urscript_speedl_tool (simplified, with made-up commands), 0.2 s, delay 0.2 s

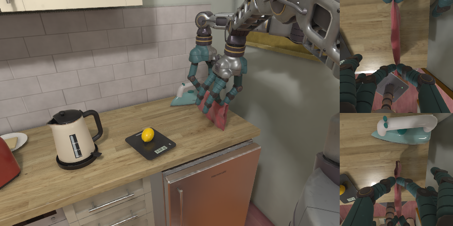R 167 453 1137, -1 100 0, 93 0 36, 0, tips 0 -16 232, 37 124 232, 0 11 235, -37 124 232. L 252 454 946, -6 99 12, 93 1 37, 0, tips 0 15 233, 37 -124 233, 0 -12 236, -37 -124 233. Camera 640, -1 48 88, 100 3 0

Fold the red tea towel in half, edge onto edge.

right: speedl(in_tool([-0.004, -0.128, 0.113, 0.00, 0.00, 0.00]), a=5)
right: rq_move(255)
right: set_thumb([0.000, 0.000, 0.000])
right: set_index([0.000, 0.000, 0.000])
right: set_middle([0.000, 0.000, 0.000])
right: set_ring([0.000, 0.000, 0.000])
left: speedl(in_tool([-0.014, -0.124, 0.108, 0.00, 0.00, 0.00]), a=5)
left: rq_move(255)
left: set_thumb([0.000, -0.020, -0.015])
left: set_index([0.000, 0.000, 0.000])
left: set_middle([0.000, 0.035, -0.020])
left: set_ring([0.000, 0.000, 0.000])
